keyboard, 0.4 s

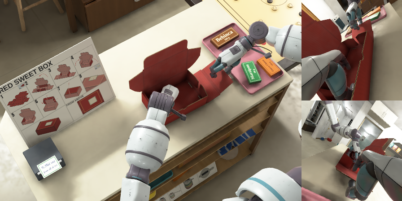R 305 1585 1062, -39 90 -22, -77 -44 -46, 19, tips 24 30 133, 25 86 135, 9 54 93. L 81 1618 926, -12 99 6, -34 2 -94, 35, tips 23 -20 139, 23 -95 141, 9 -55 93. Base. Camera 1627, 1 86 51, 100 -1 0

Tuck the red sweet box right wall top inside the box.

R> a19 r29 s11 k1 j1 L> d1 f1 thumb 1 0 1
